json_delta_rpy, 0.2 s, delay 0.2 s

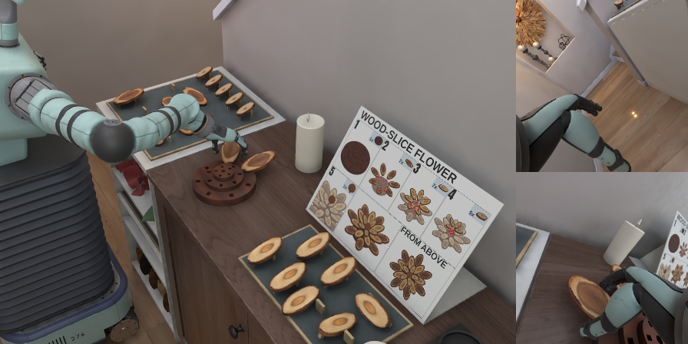R 523 -397 861, 21 18 -96, 78 -63 5, 64, tips 12 1 105, 18 77 105, 4 77 105. L 179 491 809, 0 0 -100, -100 0 0, 81, tips 13 10 103, 18 -89 104, 3 -90 105. Base. Camera -77 -1558 1816, 40 67 -62, 85 -52 -1

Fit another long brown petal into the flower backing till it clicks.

{"right": {"position": {"x": 0.0, "y": 0.3, "z": 6.4}, "middle": {"middle_x": -1.0, "middle_y": 0.2, "middle_z": 0.0}}}
